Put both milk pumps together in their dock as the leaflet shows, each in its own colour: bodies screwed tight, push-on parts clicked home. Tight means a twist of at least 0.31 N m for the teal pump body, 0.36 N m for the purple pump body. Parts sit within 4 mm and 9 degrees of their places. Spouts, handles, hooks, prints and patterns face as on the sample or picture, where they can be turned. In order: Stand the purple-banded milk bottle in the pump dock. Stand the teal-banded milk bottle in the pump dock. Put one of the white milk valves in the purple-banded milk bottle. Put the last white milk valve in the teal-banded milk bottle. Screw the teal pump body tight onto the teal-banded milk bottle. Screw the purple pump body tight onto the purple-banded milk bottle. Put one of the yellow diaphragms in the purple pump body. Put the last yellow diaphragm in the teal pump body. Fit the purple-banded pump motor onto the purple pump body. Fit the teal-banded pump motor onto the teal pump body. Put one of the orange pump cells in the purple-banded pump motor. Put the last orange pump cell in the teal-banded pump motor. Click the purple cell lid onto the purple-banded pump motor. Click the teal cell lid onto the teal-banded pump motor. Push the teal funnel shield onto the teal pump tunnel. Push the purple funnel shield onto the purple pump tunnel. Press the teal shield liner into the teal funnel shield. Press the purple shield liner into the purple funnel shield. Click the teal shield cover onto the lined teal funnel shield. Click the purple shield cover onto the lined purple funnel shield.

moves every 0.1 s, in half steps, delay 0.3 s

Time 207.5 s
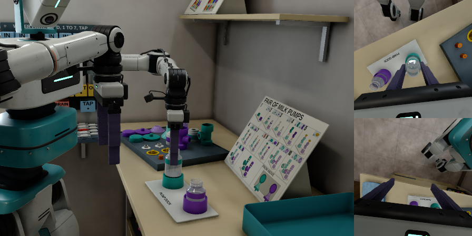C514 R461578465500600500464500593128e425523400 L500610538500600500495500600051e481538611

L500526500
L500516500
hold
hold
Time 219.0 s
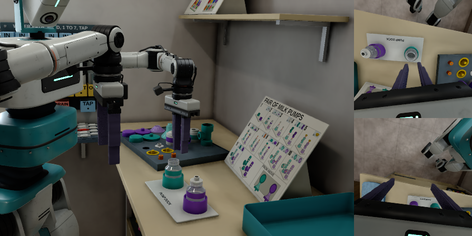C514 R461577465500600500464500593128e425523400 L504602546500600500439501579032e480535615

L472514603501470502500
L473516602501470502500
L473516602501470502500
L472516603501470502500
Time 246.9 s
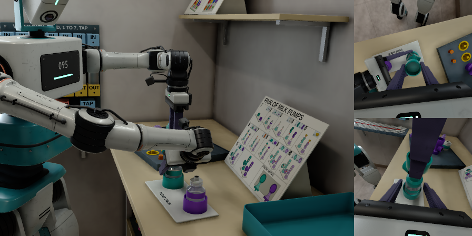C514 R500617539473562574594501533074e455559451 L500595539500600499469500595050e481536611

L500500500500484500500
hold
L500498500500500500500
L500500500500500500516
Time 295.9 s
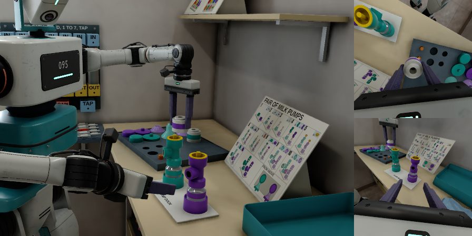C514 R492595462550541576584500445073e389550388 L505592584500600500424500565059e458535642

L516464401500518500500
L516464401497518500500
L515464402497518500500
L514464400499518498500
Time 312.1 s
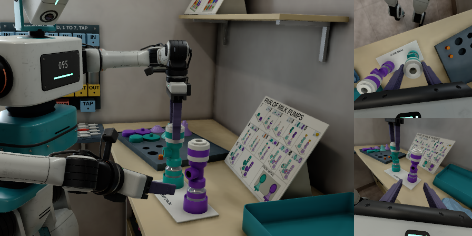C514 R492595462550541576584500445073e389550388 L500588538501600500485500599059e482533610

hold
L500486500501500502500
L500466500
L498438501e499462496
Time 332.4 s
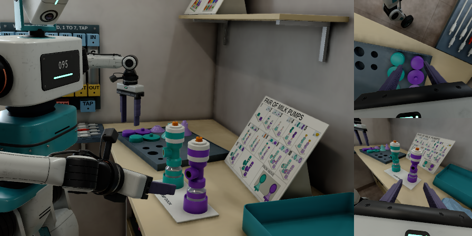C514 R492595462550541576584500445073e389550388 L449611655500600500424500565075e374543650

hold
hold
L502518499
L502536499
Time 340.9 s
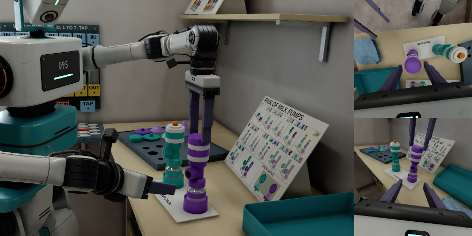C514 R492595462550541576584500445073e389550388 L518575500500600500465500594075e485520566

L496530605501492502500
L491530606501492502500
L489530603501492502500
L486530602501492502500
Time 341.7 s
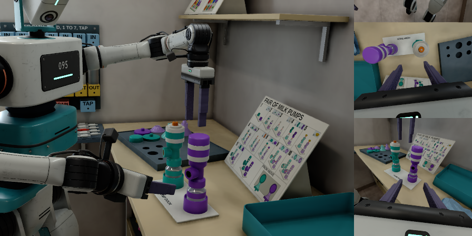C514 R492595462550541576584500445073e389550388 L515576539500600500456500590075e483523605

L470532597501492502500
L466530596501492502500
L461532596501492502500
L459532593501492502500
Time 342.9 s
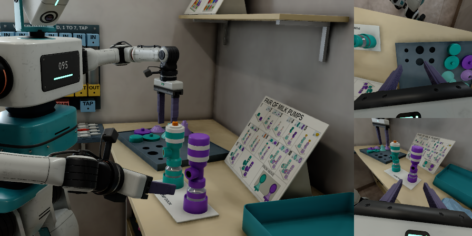C514 R492595462550541576584500445073e389550388 L491597602500600500440500580075e436535654

L431530577500492500500
L431530574500492500500
L429530571501492502500
L434532565501494502500e414498484
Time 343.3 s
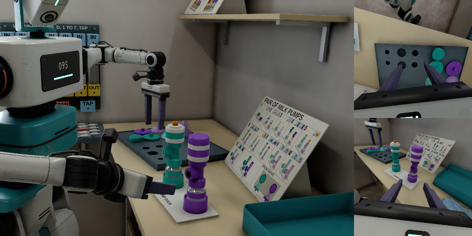C514 R492595462550541576584500445073e389550388 L477604620500600500435500576075e412536659

L453532547500496500500e440502486
L473530527e471500492
L487520513501498502500e492498499
Le500502500
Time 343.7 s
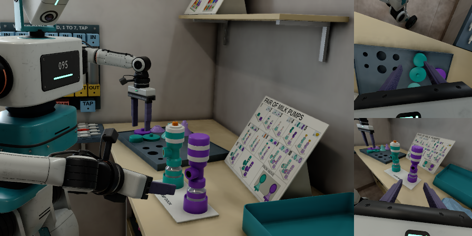C514 R492595462550541576584500445073e389550388 L462611636500600500431500573075e390536656

L500502500
hold
hold
L502514499
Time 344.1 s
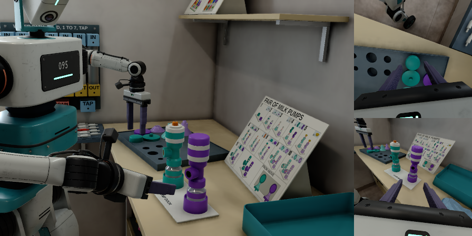C514 R492595462550541576584500445073e389550388 L458615640499600500430500572075e386536655

L500532497
L500540497
L502538499
L500524500
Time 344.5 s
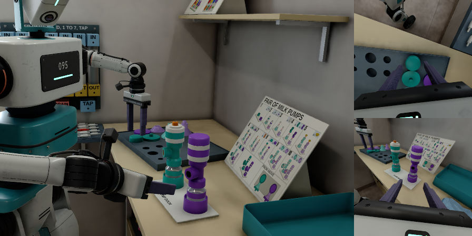C514 R492595462550541576584500445073e389550388 L458617639499600500430499572075e386536655

L500510500
hold
L500500500499500498472
hold
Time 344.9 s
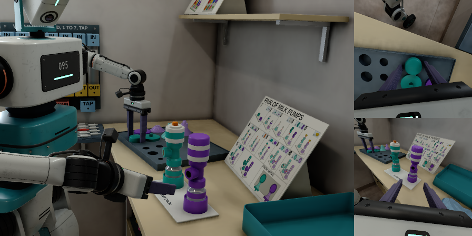C514 R492595462550541576584500445073e389550388 L458624639499600500430499572075e388535656

hold
hold
hold
hold
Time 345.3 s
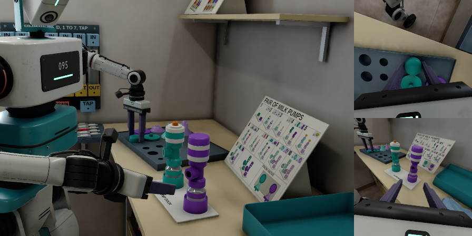C514 R492595462550541576584500445073e389550388 L458624639500600500430500572058e388535655

L502480499e496506498
L502458493500502500500e493506498
L509440475500506500500e504500502
L517432456501508502500e522500508
L527436438501512502500e547500514
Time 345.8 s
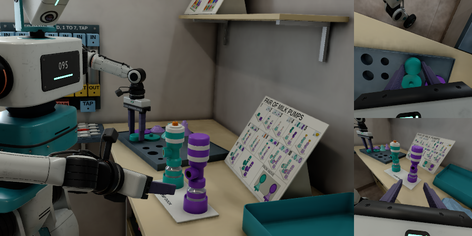C514 R492595462550541576584500445073e389550388 L458621639500600500430500572057e387536655

L535448422500516500500e568504515
L536454413498518501500
L536456413498518501500
L536456413498516501500
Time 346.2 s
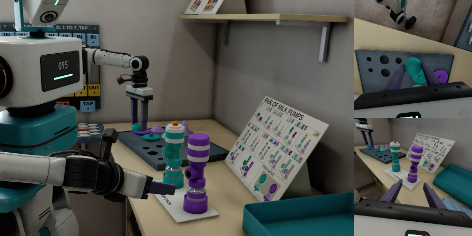C514 R492595462550541576584500445073e389550388 L463607628500600501436500577057e392536656

L538456412499516498500
L538458412499518498500
L536458413498518501500
L536456413498516501500
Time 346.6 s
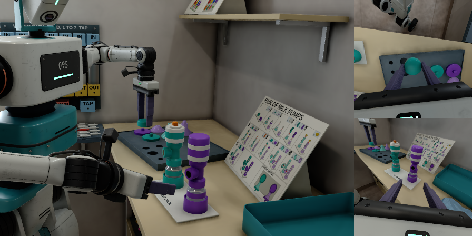C514 R492595462550541576584500445073e389550388 L471597609500600500447499585057e412536659

L537456415500516500500
L537456415500518500500
L536456413497518500500e594474442
L536456413497518500500e585466436
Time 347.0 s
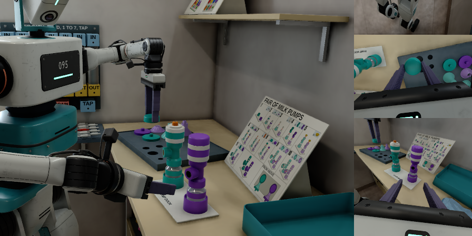C514 R492595462550541576584500445073e389550388 L479588589500600501458499591057e438534654

L536456413499516498500
L536458413499516498500
L538456412500518500500
L537456415500518500500
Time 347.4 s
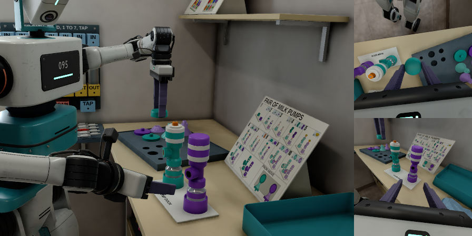C514 R492595462550541576584500445073e389550388 L487578570499600500471499596057e459528641

L537460415499516498500e541456422
L534480420499516498500e530458428
L530500428499514498500
L521522456499510498500
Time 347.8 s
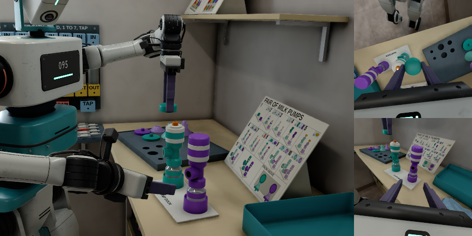C514 R492595462550541576584500445073e389550388 L495568551499600501484499599057e474522622

L509532483
L500522497
hold
hold
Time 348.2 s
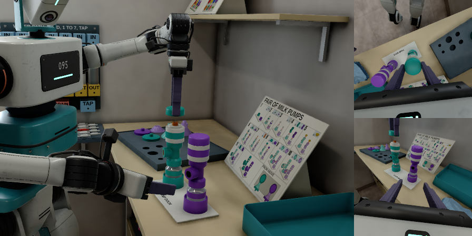C514 R492595462550541576584500445073e389550388 L500569538499600501493499600057e480517608

hold
L501512502498500501500
L501522502
L500526500
L500526500
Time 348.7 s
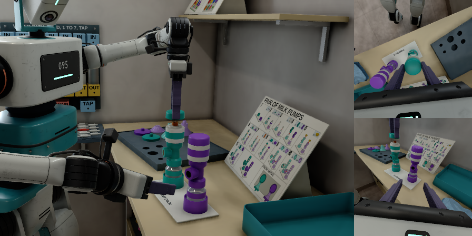C514 R492595462550541576584500445073e389550388 L500571538500600500493500600057e481519609

L500528500
L500528500
L500526500
L498532501
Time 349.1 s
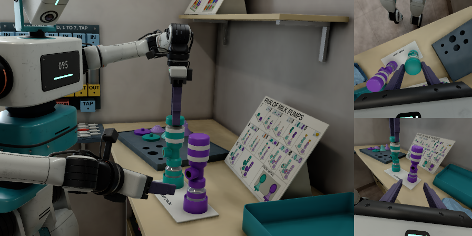C514 R492595462550541576584500445073e389550388 L500577538499600500493500600057e481522610

L500534503
L501530502
L501518502
L498506501
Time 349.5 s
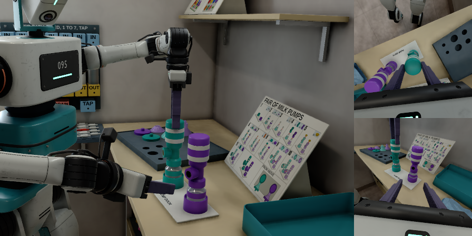C514 R492595462550541576584500445073e389550388 L500579538500600500493500600057e481523610

L498504501
Le498494501
hold
hold
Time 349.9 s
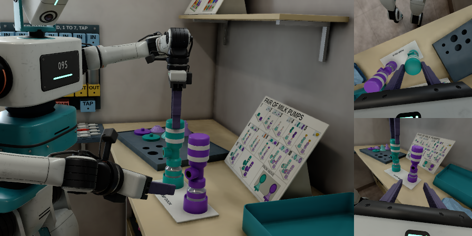C514 R492596462550541576584500445073e389550388 L500579538500600500493500600057e481523610

L500500500500500500500
hold
hold
hold
L500500500500500500514
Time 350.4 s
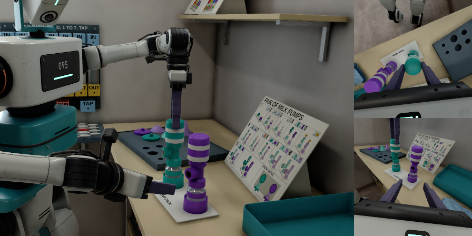C514 R492595462550541576584500445073e389550388 L500579538500600500493500600057e481522610

hold
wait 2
R501500502500500500517
R503490513503500498500 L500486500
R507478528505500496500 L500468503500500500475
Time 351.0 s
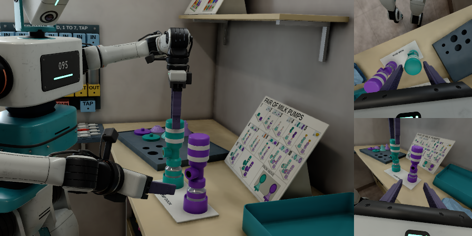C514 R492595462550541576584500445073e389550388 L500579538500600500493500600071e481522610

R511462547509498495500 L500452523500494500500
R515446564514498492500 L497446548501488502500
R518438575515500490500 L497470574500482500500
R519434579517500489500 L493506592500478500500
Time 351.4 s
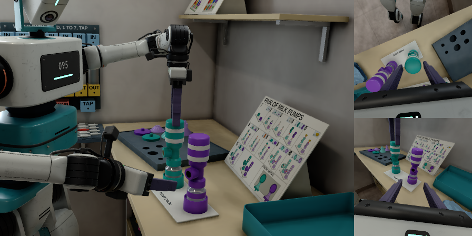C514 R493593465550539577584500445084e390550388 L500575538500600500493500600071e480521610

R520432581517498489500 L493526602501474502500e450520582
R520432581517498489500 L493532602501474502500e443522580
R519434579517498489500 L494532599500474500500e440524572
R519434579517498489500 L494530599500474500500
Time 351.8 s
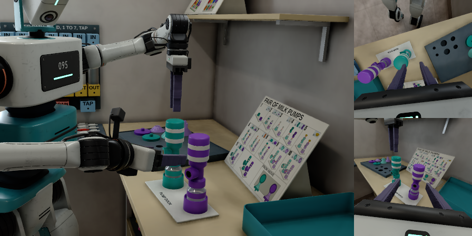C514 R497580481552526581584500446090e397553389 L499569553500600499480501598046e474521622

R516436576517498489500 L493530602501476502500
R517440570515500490500 L492532600501476502500
R513454556512500493500 L494532599503474500500
R507468538509500495500 L492530600503474500500
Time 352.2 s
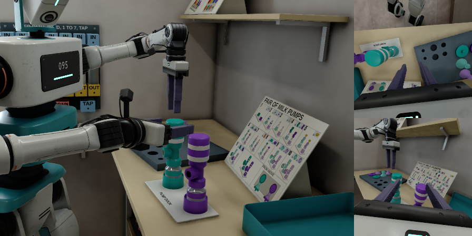C514 R501565498552512585585500448090e408556393 L498576576500600499460501592046e461526639

R504482518 L492530600500474500500
R502494506502500499500 L495530601500476500500
L495530601503476500500
L494530599503474500500
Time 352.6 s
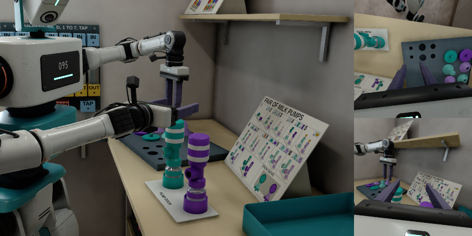C514 R504555511552501585585500448090e418557398 L497583598499600499443500582046e445532650

L494530599502474499500
L493530602502474499500
L493530602500474500500
Re501500502 L494532599500476500500e467510506
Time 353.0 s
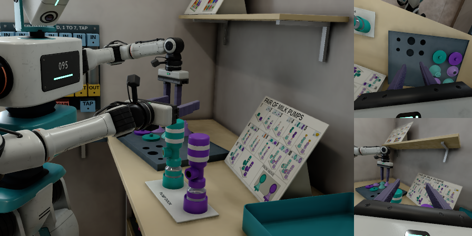C514 R505554511552500585585500448090e419557399 L495590620499600499429500570046e431535656

L494532593503476500500
L495532585502478499500
L497534564502484499500
L497532538502492499500
